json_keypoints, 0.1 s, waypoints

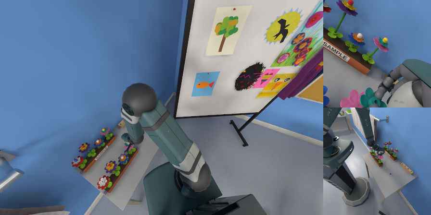R 412 272 196, 0 4 -100, 84 54 2, 4, tips 18 33 106, 19 59 108, 7 44 65. Base. Camera 15 148 962, 64 -21 -74, -32 -95 0
{"arm": {"points": [411.8, 266.9, 316.1, 402.0, 265.7, 195.9, 421.8, 278.5, 196.5], "thumb": [17.5, 32.8, 105.8], "index": [18.7, 59.4, 107.8], "middle": [6.5, 43.6, 65.2]}, "base": [0.0, 0.0, 0.000]}

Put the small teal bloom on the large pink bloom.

{"arm": {"points": [410.6, 266.4, 309.3, 402.7, 267.1, 189.2, 419.7, 278.1, 189.8], "thumb": [17.4, 34.3, 104.5], "index": [19.2, 55.4, 106.1], "middle": [6.5, 43.6, 66.0]}, "base": [0.9, 0.0, 0.000]}
